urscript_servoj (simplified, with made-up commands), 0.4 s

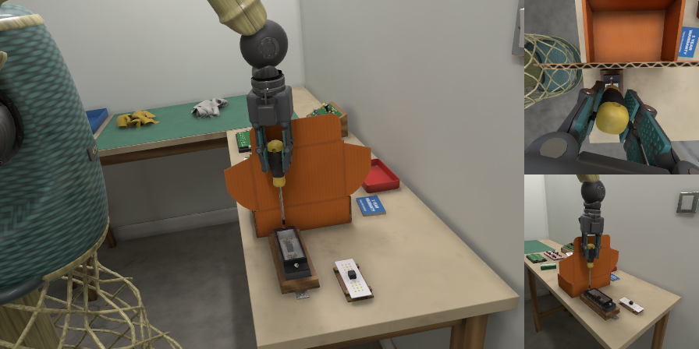R joints 157 -13 14 126 18 -28 113, 563 -41 220, 0 5 -100, 94 -34 -2, 31. Torso joints 658. Camera 456 -809 549, 9 90 -42, 98 -15 -12
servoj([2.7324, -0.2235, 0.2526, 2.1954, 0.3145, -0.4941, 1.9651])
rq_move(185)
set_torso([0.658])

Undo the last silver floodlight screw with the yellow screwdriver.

servoj([2.7120, -0.2178, 0.2576, 2.1968, 0.3036, -0.4768, 1.9405])
rq_move(206)
